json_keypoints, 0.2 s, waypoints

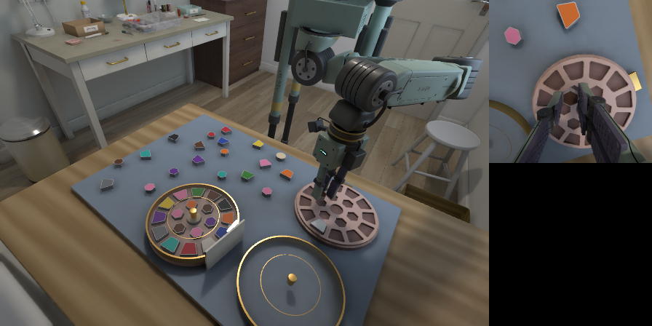R 630 171 849, 1 0 -100, -85 53 -1, 21. Base. Camera 1069 176 1257, -68 -32 -66, -47 88 7
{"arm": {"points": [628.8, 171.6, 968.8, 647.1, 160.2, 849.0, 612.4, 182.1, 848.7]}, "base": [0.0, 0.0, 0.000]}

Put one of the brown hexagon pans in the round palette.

{"arm": {"points": [626.9, 177.5, 958.0, 641.5, 168.0, 838.0, 612.3, 186.6, 838.0]}, "base": [0.4, -0.8, -0.001]}
